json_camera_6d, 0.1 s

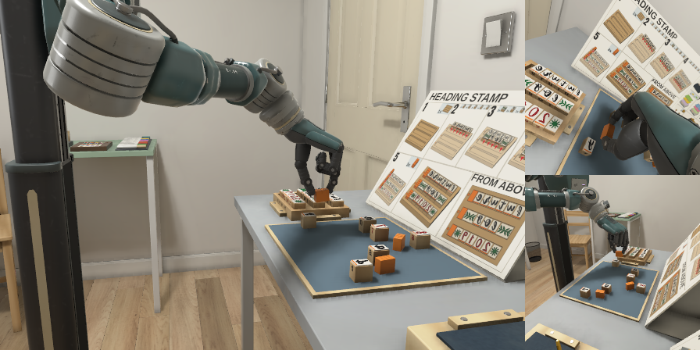R 110 23 774, 8 97 23, 98 -11 15, 11, tips 15 28 124, 16 63 125, 6 45 63, -10 43 56, -22 42 51. Base. Camera 263, 0 -98 -20
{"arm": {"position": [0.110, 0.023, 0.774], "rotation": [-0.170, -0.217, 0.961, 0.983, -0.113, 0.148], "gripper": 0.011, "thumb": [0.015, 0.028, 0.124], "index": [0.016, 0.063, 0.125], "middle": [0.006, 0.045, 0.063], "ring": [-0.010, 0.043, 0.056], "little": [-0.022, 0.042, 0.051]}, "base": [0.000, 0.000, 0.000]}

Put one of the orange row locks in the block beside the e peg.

{"arm": {"position": [0.115, 0.012, 0.825], "rotation": [-0.174, -0.220, 0.960, 0.980, -0.130, 0.148], "gripper": 0.000, "thumb": [0.017, 0.049, 0.118], "index": [0.018, 0.042, 0.118], "middle": [0.006, 0.045, 0.063], "ring": [-0.010, 0.043, 0.056], "little": [-0.022, 0.042, 0.051]}, "base": [0.000, 0.000, 0.000]}
